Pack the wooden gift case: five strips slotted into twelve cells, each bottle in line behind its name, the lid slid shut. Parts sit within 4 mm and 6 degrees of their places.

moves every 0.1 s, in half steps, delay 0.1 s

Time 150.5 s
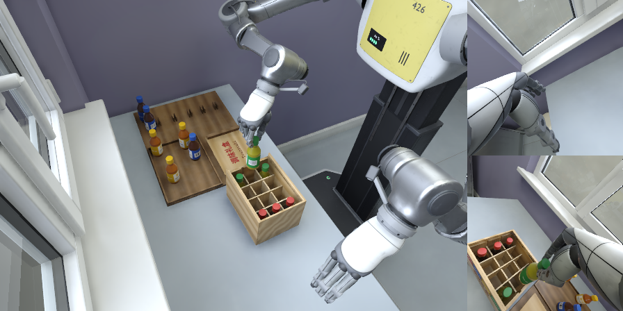C549 R516668414500600500434500425009t516533634i516568635m507548568r489547560e504627518 L553655314500600500581500558104t509510633i525388635m507387635r489387631e639661341

R502500504t499515496
R502510504t499515496
R502524502t499515496
R502538502t499515495
R502546504498500500500t499515495
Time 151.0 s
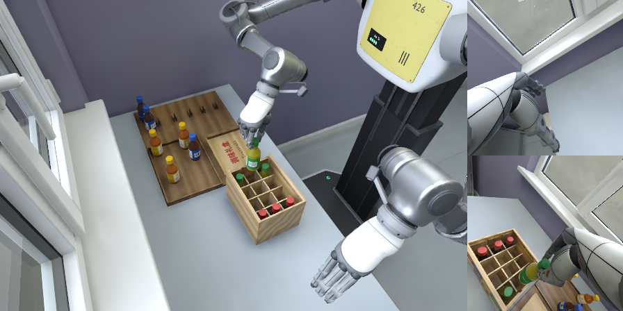C549 R516671414500600500434500425009t516533634i516568635m507548568r489547560e505629518 L553655314500600500581500558104t509510633i525388635m507387635r489387631e639661341

R502550502498500500500t499515495
R502556504t498515495i503484495e516526507
R502558502t498515496e516526505
R502560502t498515496e518530505
R502570502500500500500t498515495e522536501
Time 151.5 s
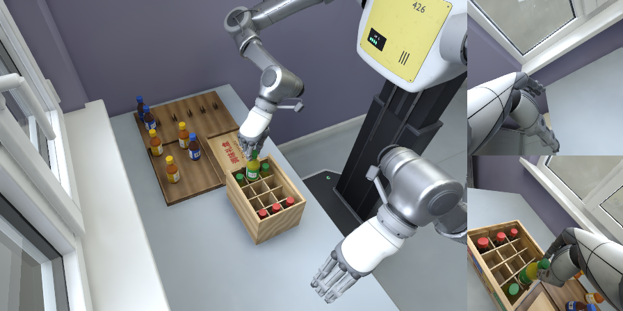C549 R516686414500600500434500425009t516533634i517568635m507548568r489547560e509637520 L553655314500600500581500558104t509510633i525388635m507387635r489387631e639661341

R502574500t498516495i502485495e522536497
R504564500502500502500t498516495
R504548500t498516495
R502536502t498515495
R502528502t498515495
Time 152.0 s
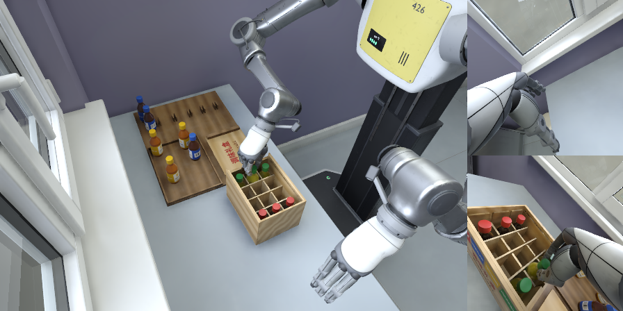C549 R516703413500600501434501425009t516533634i517568635m507548568r489547560e515645519 L553655314500600500581500558104t509510633i525388635m507387635r489387631e639661341

R500512502t498516495
R502502502t498516495
Rt498516495
Rt498516495
Rt499512497i502489497
Rt499504499i500496499
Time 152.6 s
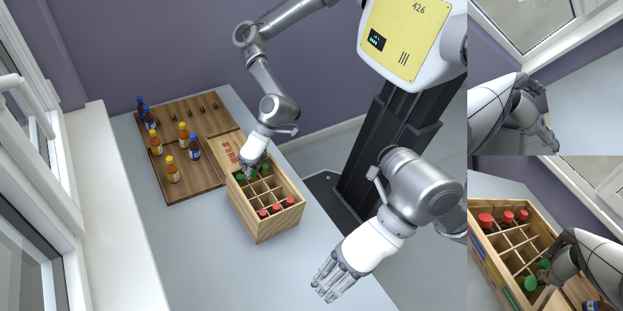C549 R516707414500600501434500425009t516533634i517568635m507548568r489547560e516647520 L553655314500600500581500558104t509510633i525388635m507387635r489387631e639661341

Rt500499500i500501500
R500500502
Rt500499500i500501500
Ri500501500
Rt500499500i500502500
Ri500501500
R502494502
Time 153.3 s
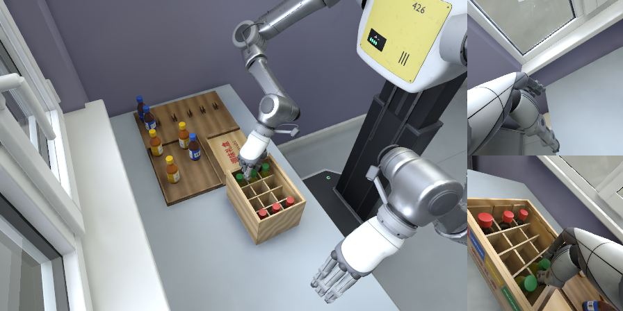C549 R516707413500600501434500425013t515530634i517571635m507548568r489547560e516648520 L553655314500600500581500558104t509510633i525388635m507387635r489387631e639661341

R502476502
R498456504502500502500
R480434507504498504500m500499502r500499502e468454498
R455424509504496504500i500501500m500499504r500499503e460438504
R425448516504496504500t500499500i499501500m500499506r500498506e463438514
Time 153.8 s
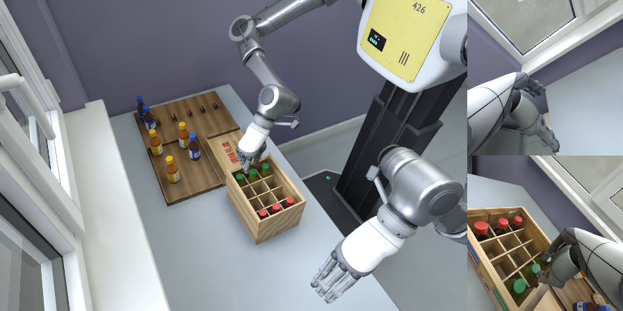C549 R513697414497600502435500424013t515530634i517571635m507548569r489546561e513643520 L553655314500600500581500558104t509510633i525388635m507387635r489387631e639661341

R401478520506496506500i499501500m500498505r500498507
R390496524506496506500m500500507r500498507
R388502523504496506500
R388504523502496506500r500499503
R390504524502498506500m500500503e486466505
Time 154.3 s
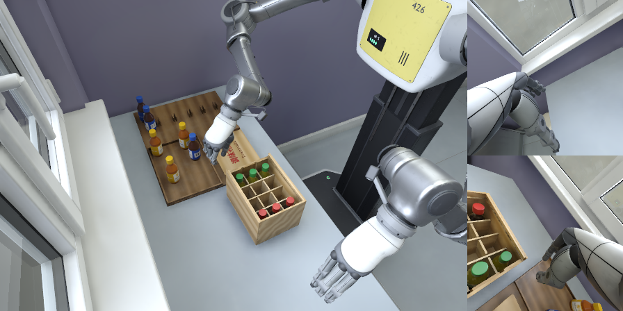C549 R486693419493600507438501421014t515529634i516572635m507547578r489544570e506630524 L553655314500600500581500558104t509510633i525388635m507387635r489387631e639661341

R390506524504498506500m500500502r500500501
R391504522504496506500
R397504522502496506500
R405504522502498506500
R429504518
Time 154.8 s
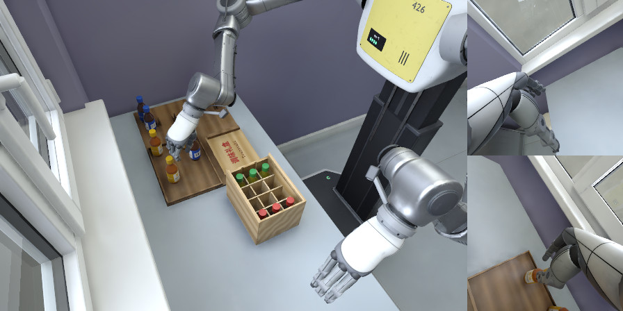C549 R457695425488599509441501420014t515529634i516572635m507547580r489543571e503622523 L553655314500600500581500558104t509510633i525388635m507387635r489387631e639661341

R453502511502498504500
R480500505
R496498502500500502500
hold
hold
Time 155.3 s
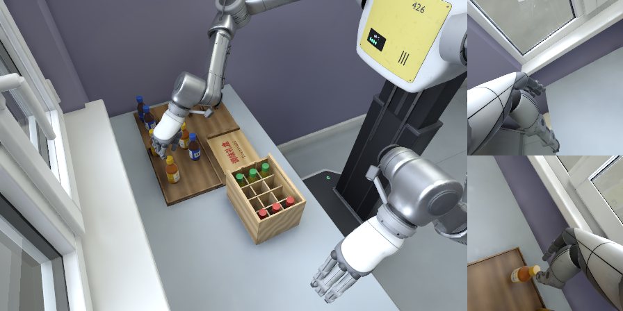C549 R448695426486598510441500419014t515529634i516572635m507547580r489543571e502620521 L553655314500600500581500558104t509510633i525388635m507387635r489387631e640661341

hold
hold
R500512504t500498500i500502500
R498528504
R496538506
R496540508t500499500
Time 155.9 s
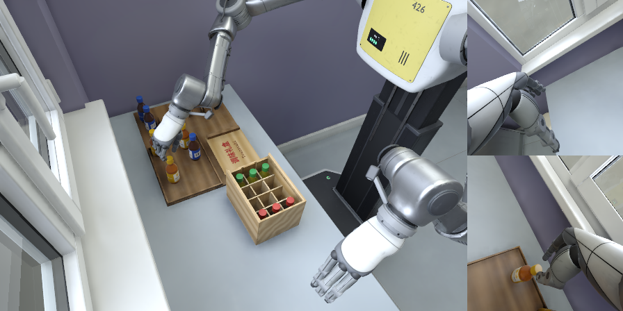C549 R447698426486598510441500419016t515528634i517574635m507547580r489543571e502622520 L553655314500600500581500558104t509510633i525388635m507387635r489387631e639661341

R496534506e505516486
R500526504
R500512504
hold
hold
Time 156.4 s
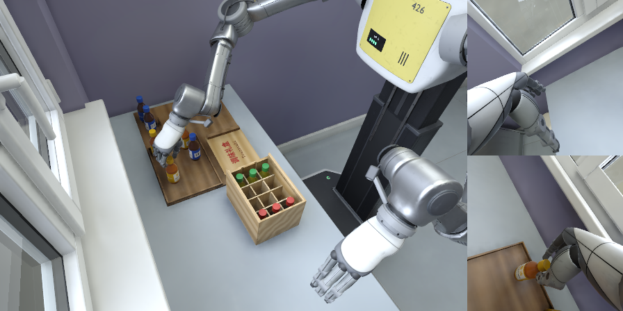C549 R446707427486598510441500419017t515527634i517574635m507547580r489543571e504626518 L553655314500600500581500558104t509510633i525388635m507387635r489387631e639661341

hold
Rt501503500i500497500
Rt501506500i500493500
Rt501509500i500490500
Rt500501500i500498500
Rt500505499i501494498m500500499r500500499
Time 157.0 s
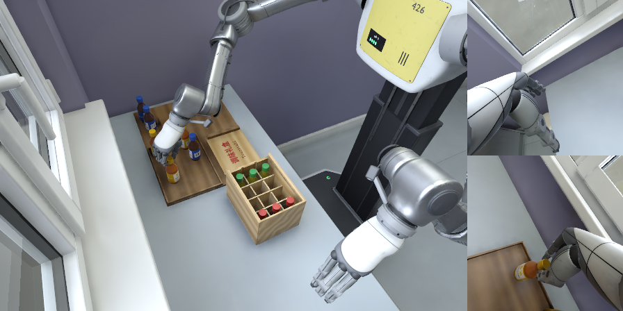C549 R446707427486598510441500419010t515532634i516569636m507547580r489543571e504627519 L553655314500600500581500558104t509510633i525388635m507387635r489387631e639661341

Rt501512496i502488495m500500497r500500497
Rt501516495i502484494
Rt501516495i502486495m500500496r500500497
R502486500t501516495i502485495m500500497r500500497
R504468500500498500500t501516495m500500497r500500497
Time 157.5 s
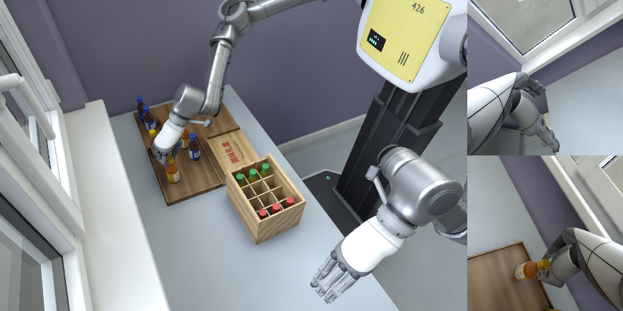C549 R446707428486598510441500419008t516533634i517567635m507547576r489543568e504627519 L553655314500600500581500558104t509510633i525388635m507387635r489387631e639661341

R514444497500490500500t501516495m500500497r500500497
R533424488500480500500t501516495m500500497r500501497
R555420477500474500500t501516495m500500497r500501497
R574430466500472500500t501516495m500500497r500501497e486450507
R586438461500470498500t501516495m500500497
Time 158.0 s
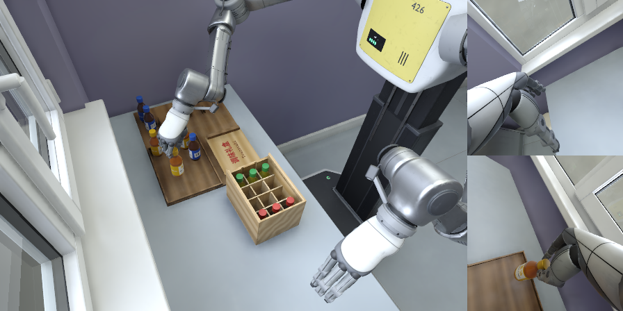C549 R454691424484598508454500411008t516533634i517567635m507547572r489544563e501618523 L553655314500600500581500558104t509510633i525388635m507387635r489387631e639661341

R589442459500470498500t501516495m500501497r500501498
R591444459500472498500t501516495
R590446461500472498500t501516495r500501499
R592444461500470498500t501516495m500501499r499501499
R592444461500472498500t501516495
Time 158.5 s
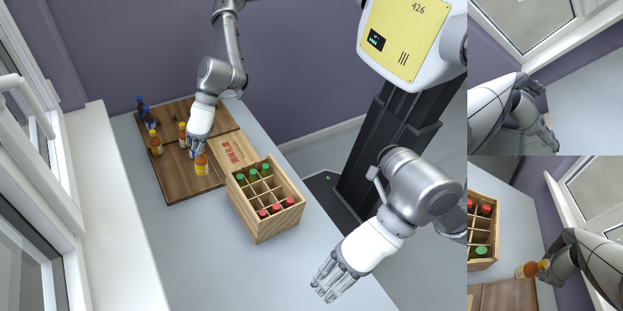C549 R477677413482598504479500402009t516533634i517567635m507548568r489546561e498608522 L553655314500600500581500558104t509510633i525388635m507387635r489387631e639661341

R593444459500472498500t501516495e490460465
R593448457500470498500t501516495e490460459
R593464459500470498500t501516495e493470453
R590488461500472498500t501516495
R574506468500476498500t501516495
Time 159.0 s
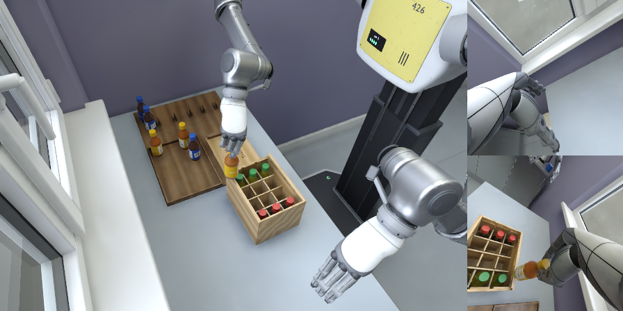C549 R501666402482598499505500400009t516533634i517567635m507549567r488546560e496600514 L553655314500600500581500558104t509510633i525388635m507387635r489387631e639661341

R553514479500482498500t501516495
R531512490t501516495
Rt501516495
R504498502498498500500t500516495
Rt500516495
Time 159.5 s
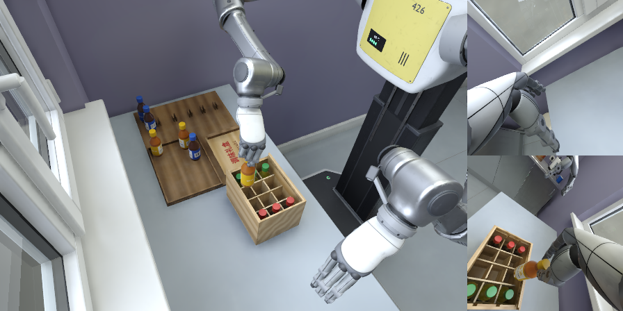C549 R511668397483599498515500401009t516533634i517567635m507549567r488546560e496602508 L553655314500600500581500558104t509510633i525388635m507387635r489387631e639661341

Rt500516495
R500504504t500516495
R500516504502500500500t500516495
R500532502t500516495
R500542502t500516495
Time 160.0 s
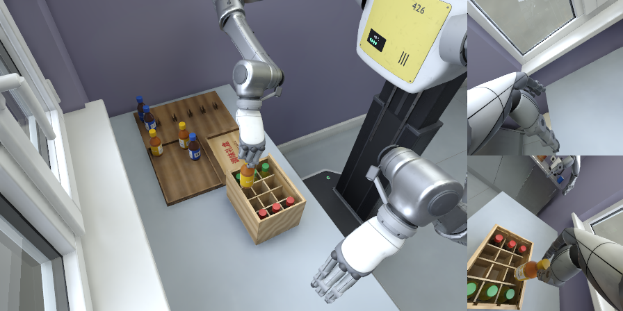C549 R510671397483599498516501401009t516533634i517567635m507549567r488546560e496603508 L553655314500600500581500558104t509510633i525388635m507387635r489387631e639661341

R500550504t500516495
R502554504t500516495
R502556504t500516495
R502558502t500516495
R502564502t500516495
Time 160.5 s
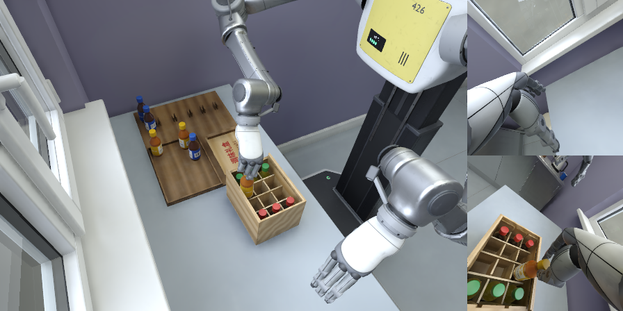C549 R510686397483599498516501401009t516533634i517567635m507549567r488546560e499613507 L553655314500600500581500558104t509510633i525388635m507387635r489387631e639661341

R504572504498500502500t500516495
R504570506498500504500t500516495e520552497
R506556504t500516495e518542497
R504540504t500516495e514530497
R504532504498502502500t500516495e512526497
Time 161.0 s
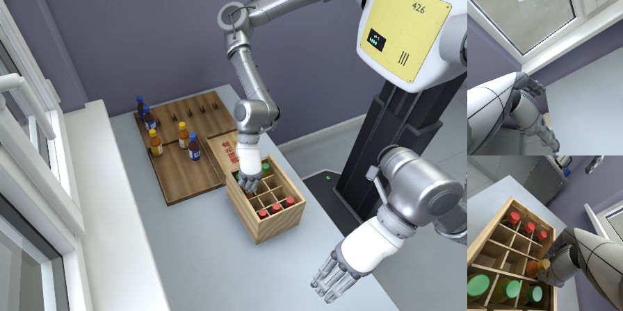C549 R511703397482598498516501401009t516533634i517567635m507549567r488546560e503626507 L553655314500600500581500558104t509510633i525388635m507387635r489387631e639661341

R502522502t500516495e508518496
Rt500516495e504508496
Rt500516495
Rt500516495
Rt500516495
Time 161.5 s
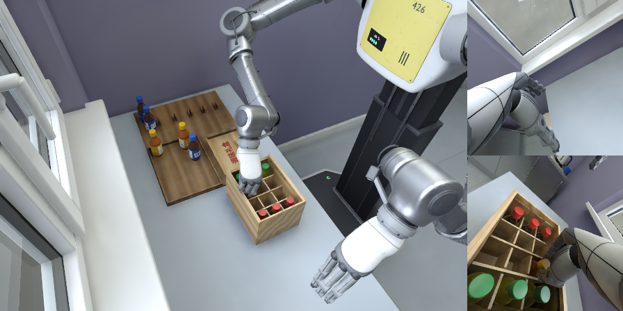C549 R511707397481598497515500401009t516533634i517567635m507549567r488546560e505630507 L553655314500600500581500558104t509510633i525388635m507387635r489387631e639661341

R502498504t500508498i501493498
Rt500501500i500499500
Rt500499500i500501500
hold
Rt500499500i500501500
hold
R502488502
R502468502
R498442506500496498500
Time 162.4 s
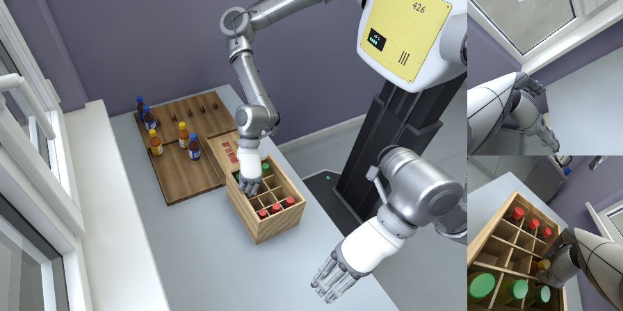C549 R511706397481598497515500401013t515531634i516570635m507549567r488546560e505630507 L553655314500600500581500558104t509510633i525388635m507387635r489387631e639661341

R491418512502490496500
R476420531502486494500t500499500m500500502r500499502
R455444557502482492500i500501500m500499505r500499506
R437472578505480490500t500498500i500502500m500497506
R433494586505482490500m500499505r501499506
